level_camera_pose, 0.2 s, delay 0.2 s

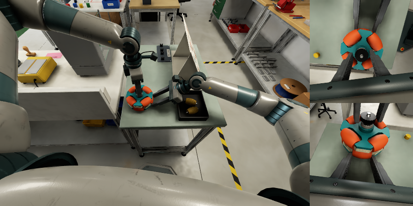R -4 564 397, -77 64 4, 5 0 100, 55. L -85 483 402, 0 100 0, 26 0 -97, 50. Base. Head 8 56. Camera 589, 0 83 56, 100 0 0
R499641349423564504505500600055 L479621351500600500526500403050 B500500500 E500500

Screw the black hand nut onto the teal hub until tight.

R499641349423564503505500600045 L479621351500600500595500469050
